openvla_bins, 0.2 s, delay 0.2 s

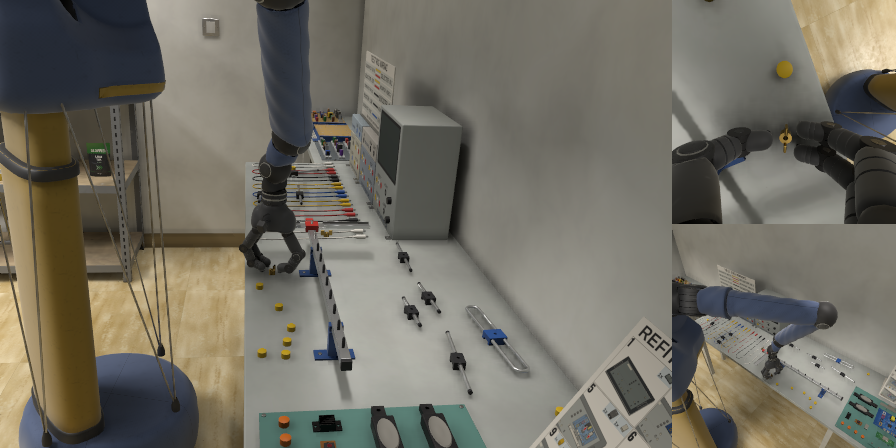R -158 113 1501, -6 93 36, -94 -18 29, 25, tips 0 -25 158, 15 23 160, -15 23 160. Base. Camera 676, 6 -93 -37

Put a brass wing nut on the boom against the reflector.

128 132 129 128 128 128 43 128 128 128 128 128 128 128 128 128 128 128 128
